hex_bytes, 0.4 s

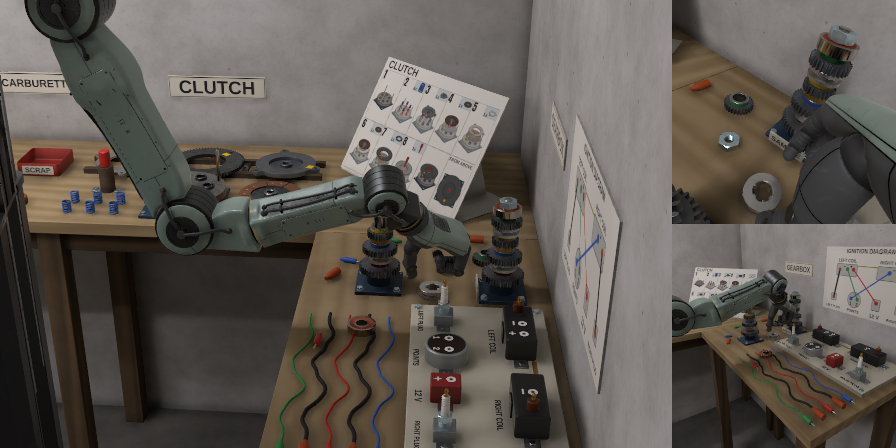R 179 841 1591, -7 94 34, 98 1 19, 42, tips 20 14 148, 19 98 150, 8 52 89, -13 48 79. Base. Camera 1786, 0 42 91, 100 1 0

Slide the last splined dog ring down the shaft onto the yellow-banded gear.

7E481787C8008047E2A1A800800800800800800800800800800800800800800800
